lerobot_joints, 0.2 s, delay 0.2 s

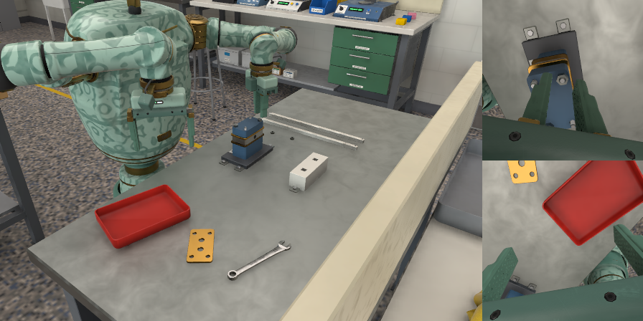R joints 125 52 -103 111 -109 111 -117, 454 -242 214, 1 0 -100, -67 -75 0, 110. L joints 92 42 -75 118 135 -127 -171, 426 164 144, 0 1 -100, 92 -38 0, 25. Torso joints 291. Base. Camera 1075 -732 629, -54 67 -51, 78 63 0
{"right_j1.pos": 124.8, "right_j2.pos": 51.7, "right_j3.pos": -103.1, "right_j4.pos": 111.0, "right_j5.pos": -109.3, "right_j6.pos": 111.1, "right_j7.pos": -116.6, "right_grip.pos": 100, "left_j1.pos": 91.7, "left_j2.pos": 42.0, "left_j3.pos": -74.8, "left_j4.pos": 118.5, "left_j5.pos": 134.9, "left_j6.pos": -127.4, "left_j7.pos": -171.4, "left_grip.pos": 23, "t1.pos": 291.2, "forward.pos": 0.0, "left.pos": 0.0, "turn_left.pos": 0.0}

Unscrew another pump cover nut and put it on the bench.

{"right_j1.pos": 125.0, "right_j2.pos": 51.7, "right_j3.pos": -103.0, "right_j4.pos": 111.0, "right_j5.pos": -109.3, "right_j6.pos": 111.3, "right_j7.pos": -116.7, "right_grip.pos": 100, "left_j1.pos": 83.8, "left_j2.pos": 40.4, "left_j3.pos": -68.6, "left_j4.pos": 118.8, "left_j5.pos": 134.2, "left_j6.pos": -133.9, "left_j7.pos": -172.3, "left_grip.pos": 23, "t1.pos": 290.0, "forward.pos": 0.1, "left.pos": 0.2, "turn_left.pos": 0.0}
